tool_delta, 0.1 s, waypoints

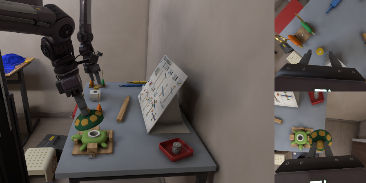R -158 310 622, 31 95 2, 26 -6 -96, 25. L -247 447 1305, 19 96 19, 70 0 -71, 60. Base. Camera 524, 1 36 93, 100 -3 0

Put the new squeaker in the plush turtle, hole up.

R500500500500500500475 L497501510500500501488 B500500500
